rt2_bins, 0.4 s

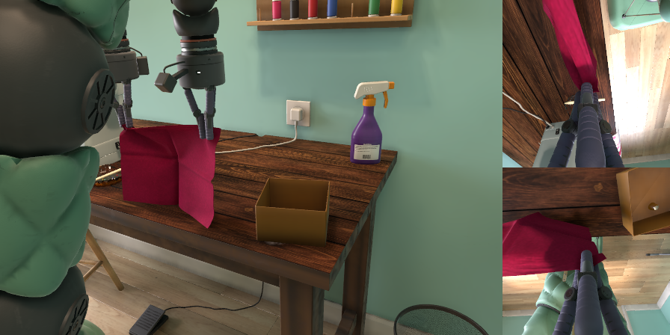R 475 -63 196, 0 -1 -100, 50 -87 0, 4. L 475 154 197, 0 0 -100, -97 -26 0, 4. Camera -68 -478 402, 79 47 -38, 49 -87 -5

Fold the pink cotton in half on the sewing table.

0 158 128 91 128 128 128 255 158 128 91 128 128 128 255
